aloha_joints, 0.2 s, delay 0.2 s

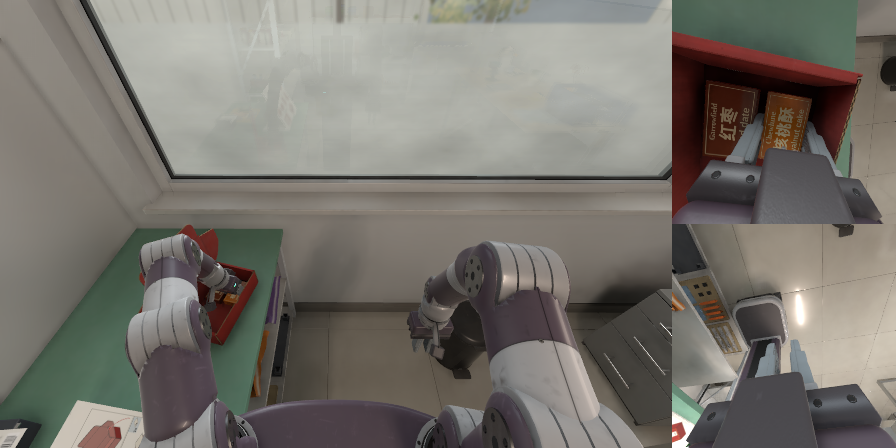R joints 9 -4 72 89 0 29 -9, 315 -227 137, -12 2 -99, 1 -100 -2, 20. L joints 25 70 10 71 32 22 -68, 542 365 25, 23 -11 -97, -25 -97 5, 54. Torso joints 791. Base. Camera 25 2 871, 72 0 -69, 1 -100 0
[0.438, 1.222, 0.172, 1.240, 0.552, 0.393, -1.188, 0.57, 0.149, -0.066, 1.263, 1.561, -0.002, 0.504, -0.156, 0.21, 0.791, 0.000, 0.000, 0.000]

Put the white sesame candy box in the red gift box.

[0.440, 1.221, 0.173, 1.242, 0.553, 0.393, -1.191, 0.73, 0.149, -0.065, 1.263, 1.561, -0.002, 0.505, -0.156, 0.21, 0.791, 0.000, 0.000, 0.000]
